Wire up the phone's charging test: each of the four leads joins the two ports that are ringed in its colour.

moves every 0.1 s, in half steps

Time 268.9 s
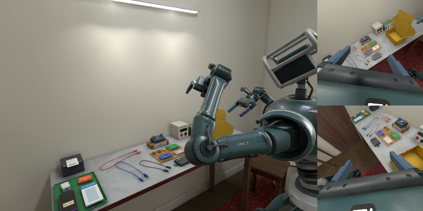C513 R616573522421557479478504597110e716590544 L547533464480554582590543494110e531557374

hold
R500496500 L500496500
R500484500e500484500 L500484500e500484500
R500468500e501468498 L500468500e501468498
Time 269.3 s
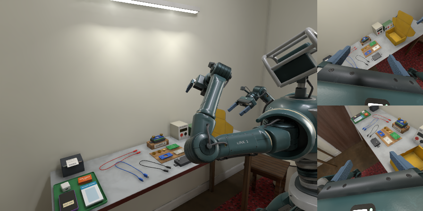C513 R616570522421557479478504597110e716588544 L547531464480554582590543494110e531556375

R500454500e500456500 L500456500e500456500
R500448500e497450505 L500450500e499452506
R500450500e499452506 L500450500e499454506
R500458500e499458502 L500458500e499458502
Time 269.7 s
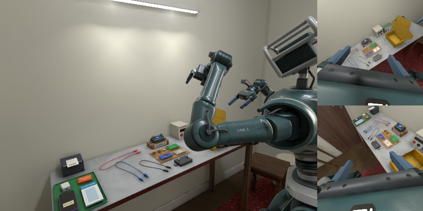C513 R616559522421557479478504597110e716578545 L547520464480554582590543494110e531546376

R500460500e500460500 L500460500e500460500
R500462500e500462500 L500460500e500460500
R500464500e501464498 L500464500e500464500
R500464500e501464498 L500464500e501464498
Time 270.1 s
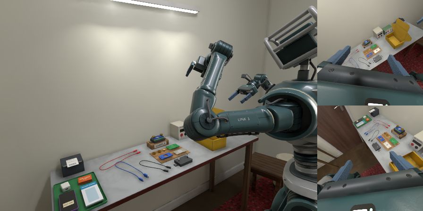C513 R616551522421557479478504597110e716569545 L547512464480554582590543494110e531537376

R500466500e502466497 L500466500e500464496
R500478500e503476492 L500478500e504472490
hold
hold
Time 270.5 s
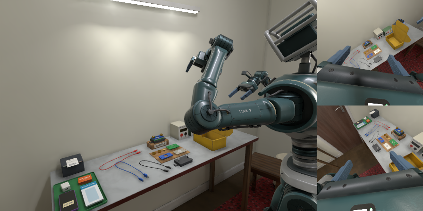C513 R616547522420557479478504597110e717564544 L547508464479554582590543494110e531531374

hold
hold
hold
hold
B502497499
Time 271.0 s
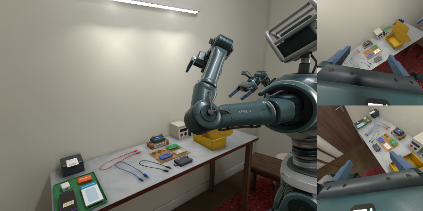C513 R616547522421557479478504597110e716564544 L547508464480554582590543494110e531531374

B504493496
B506489494
B508485493
B511481491
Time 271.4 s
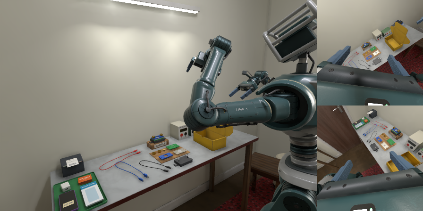C513 R619547529420557481479504598110e719564548 L549508472481554582590543493110e531531381

B513478489
B515475487
B516472486
B517469484
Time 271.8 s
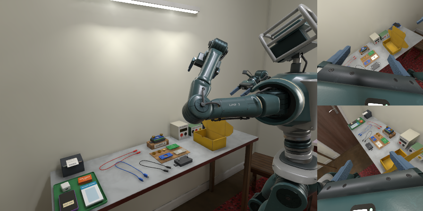C513 R626547543419557484483504599110e726564558 L554508490484554583590543489110e532531398

R500500500 B518466483
B519465483
B521464482
B521463481
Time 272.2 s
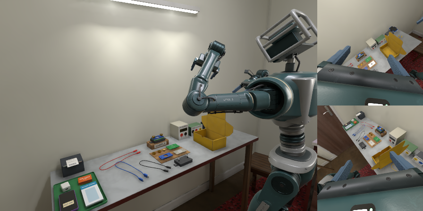C513 R637547562419557489489504599110e737564570 L562508512489554583589543484110e535531422

B521462481
B521461481
B522461481
B521463481
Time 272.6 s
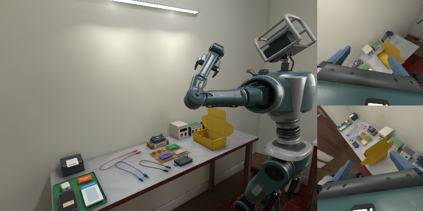C513 R649547582418557493495504600110e750564584 L572508537494554584588543479110e539531447

B520465482
B519466483
B518467484
B517469484
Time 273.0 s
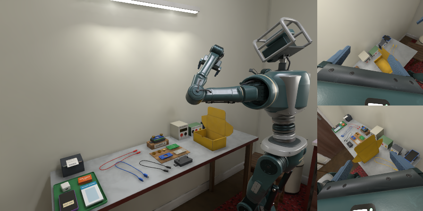C513 R661547598418557498500504600110e762564596 L581508557498554584587543474110e544531470

B516472486
B514476488
B512480490
B510483491
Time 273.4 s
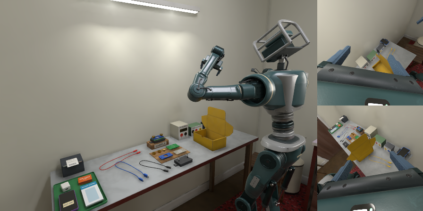C513 R670547609418557500504504600110e771564604 L588508571501554584586543471110e549531487

B508486493
B505490495
B503494497
hold
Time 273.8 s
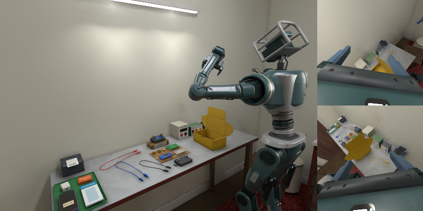C513 R673547613418557502505504600110e776564607 L591508576502554584585543470110e551531494

hold
hold
hold
hold
R486504515500492496500 L494524506495490497490
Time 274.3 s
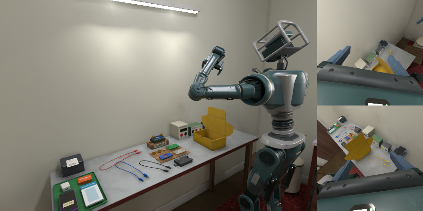C513 R673547613418557502505504600110e776564607 L591508576502554584585543470110e551531494

R467508531501482491500 L486552510490478494472
R449518548501472487500 L478582517486468489500
R437530555502466485500 L474602519481460486468
R430546556505462484500 L472616518480456483500
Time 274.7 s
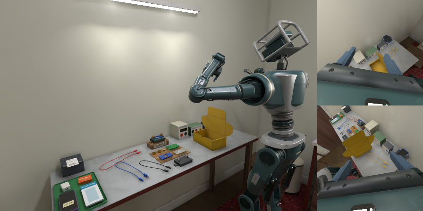C513 R663551623424564487486504599110e762563618 L587524579489563577593533486078e551535494

R430560553506462483500 L473622516481456481472
R433574543508464484500 L477622511482460479500
R437584536509466485500 L477622507484464481479
R442592530508468486500 L478624501487466483500
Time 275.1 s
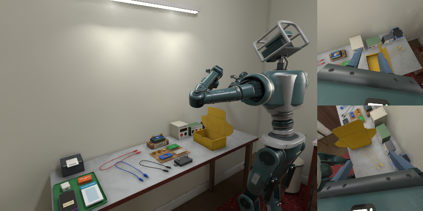C513 R648566633439574471459502591110e741565625 L581551582477575562597519512042e552543496

R446596526507472488500 L482622496490468482492
R452600520509474489500 L486622489491472485500
R457602513508476491500 L488620481494478487500
R463596507507480493500 L492620474496482488500e510522454
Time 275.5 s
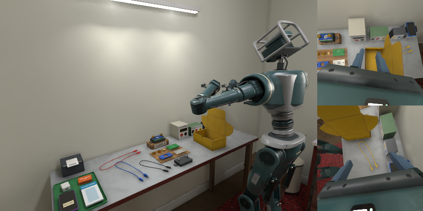C513 R637587637452580463441502581110e727568625 L578578580475582552594509532034e554552490

R469586504506484494500 L496618469496486491500
R478564505505488496500 L497618467496486491500
R486544503504492498500 L497616467496488491500
R493522500 L496610472497488493500
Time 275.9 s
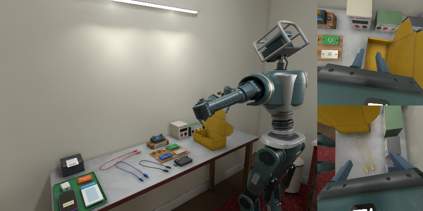C513 R632602638459583461433501574110e719570624 L577604573475585547591503542034e556556481

L498600477499490494500
L500576488499492494500
L500552496498494496500
L500526500
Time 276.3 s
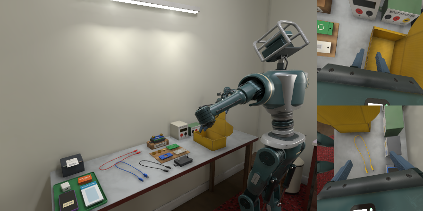C513 R631603638459583462433501574110e719571623 L576622570476587544588501548034e559562479

hold
hold
hold
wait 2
L499518497501500498489
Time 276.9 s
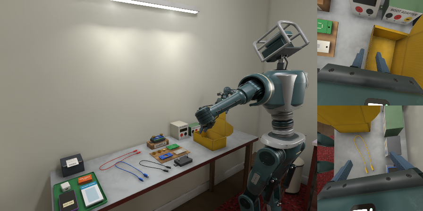C513 R631603638459583462433501574110e719571623 L577623570476587544588501548034e559562479

L500538496501500498483
L500546496
L501544498500500500494e504512505
L501536498
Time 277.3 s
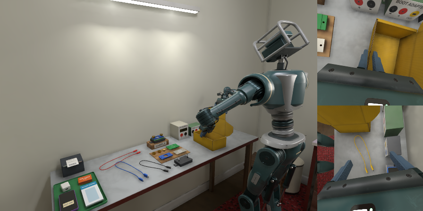C513 R631603638459583462433501574110e719571623 L577632569476587544588500548014e560565479

L500528500
L501518498
hold
hold
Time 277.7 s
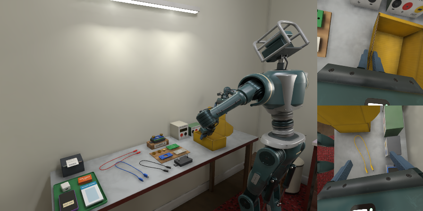C513 R631603638459583462433501574110e719571623 L577636569476587544588500548014e561567480

L500500500500500500492
hold
hold
hold
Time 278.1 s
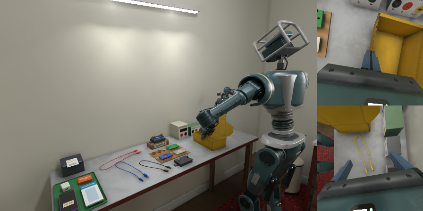C513 R631603638459583462433501574110e719571623 L577636569476587544588500548003e561567480

L500500500500500500497
hold
L500500500500502500500
L501500498500508500500
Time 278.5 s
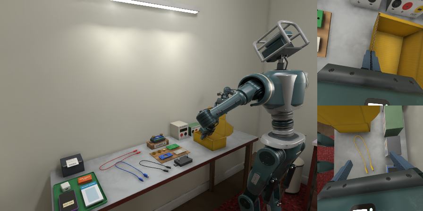C513 R631603638459583462433501574110e719571623 L577636569476587544588500547002e561566480

L502498497500514500500
L503498495500524500500
L505500496500530500500
L504500493500534500500
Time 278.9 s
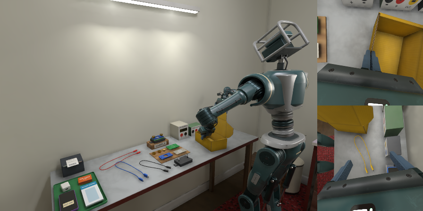C513 R631603638459583462433501574110e719571623 L577636568484587547595500532002e560563477

L505500492500536500500
L504500490500534500500
L505500492500534500500
L506500490500536500500
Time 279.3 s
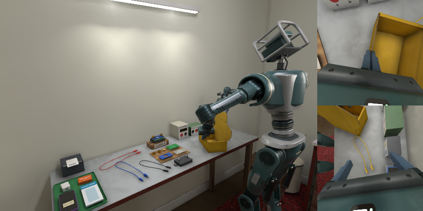C513 R631603638459583462433501574110e719571623 L578636566497587550600500506002e559558474

L506500490500536500500
L505500492500536500500
L505500492500536500500
L505500492500536500500
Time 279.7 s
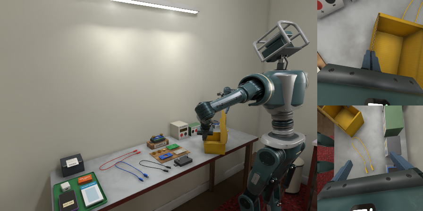C513 R631603638459583462433501574110e719571623 L580636564511587549598500479002e558554473

L505500492500536500500
L505500489500536500500
L505500489500536500500
L505500492500534500500
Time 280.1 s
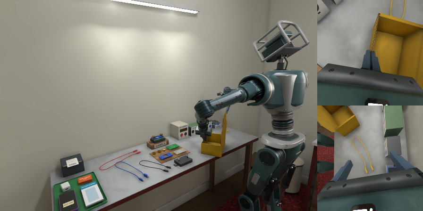C513 R631603638459583462433501574110e719571623 L581636562523586544589500454002e557552474

L504500493500530500500
L504500493500522500500
L503500495500516500517
hold
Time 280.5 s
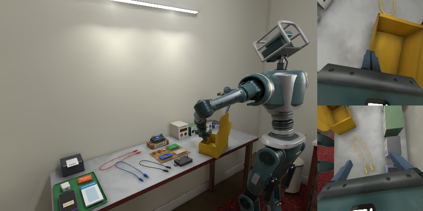C513 R631603638459583462433501574110e719571623 L582635561531587540579500439003e557552474

hold
hold
hold
hold
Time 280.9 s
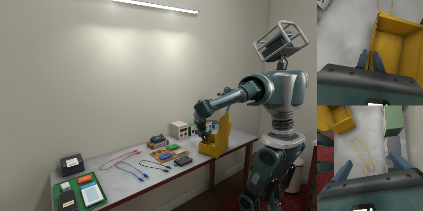C513 R631603638459583462433501574110e719571623 L582635561531586539579500438019e557552475

R508520505503496499485 L500480500
R520544510504492498460 L499458502500496500500
R532568513503488495461 L496436514499490502500
R541584514506484494460 L493424531500484500500
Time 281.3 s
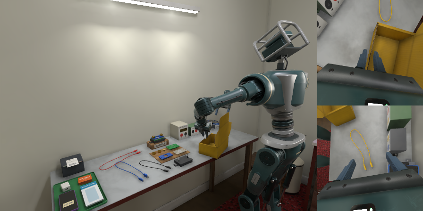C513 R636614640463585461428501569085e720572623 L581625563529587541582500442019e556548473

R543594517508484495460 L487424551500476500500
R543600517508484495460e501524484 L484430568500472500500e489496533
R534596514506486494460 L485440570500472500500e489500545
R519584507505490496468 L485450562500476500500
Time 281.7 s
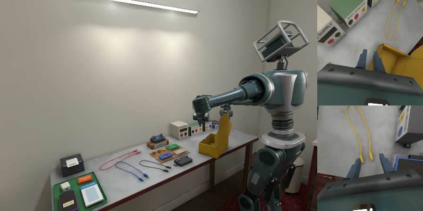C513 R644635643471587462421500561049e720577620 L578611577520587546591500460019e555547479

R508564503504494498500 L488462546500482500500
R502544501 L493476531500488500500
R500522500 L498488515500494500500
hold
